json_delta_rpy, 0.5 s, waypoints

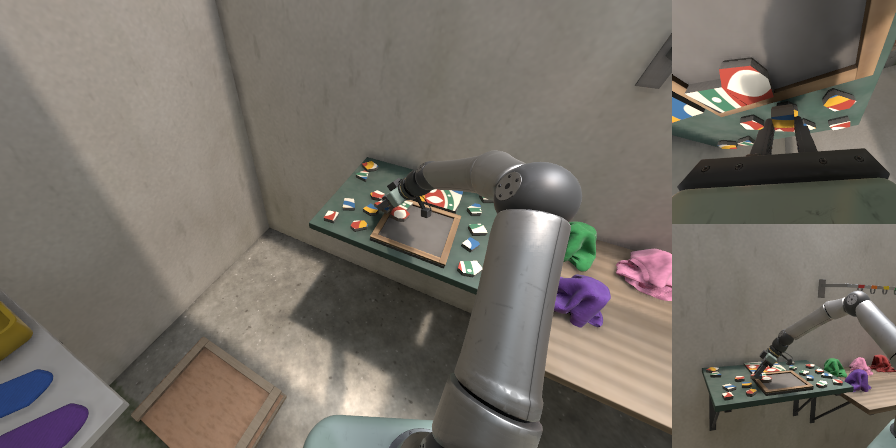R 736 28 63, 41 42 -81, -73 68 -1, 28. Camera 14 154 665, 72 4 -70, 5 -100 0

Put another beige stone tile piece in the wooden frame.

{"arm": {"position": {"x": -75.0, "y": -45.2, "z": -5.7}, "rotation": {"roll": 0.1, "pitch": 0.5, "yaw": 5.0}, "grip": 0.20}}
